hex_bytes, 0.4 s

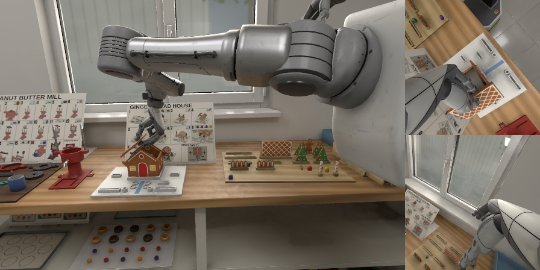R 386 -114 923, -30 94 13, -20 -19 96, 104, tips 9 -10 133, 25 112 135, 7 113 135, -11 113 131. L -252 273 897, -75 66 0, -66 -75 1, 2, tips 17 -39 134, 26 -57 136, 8 -57 135, -11 -46 60. Base. Camera 1281, -1 27 96, 100 2 0

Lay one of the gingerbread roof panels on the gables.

8007FA7FC8008008000008008008008008008008008008008008008007FE7D6817800800800FFF800800800800800800800800800800800800800800800
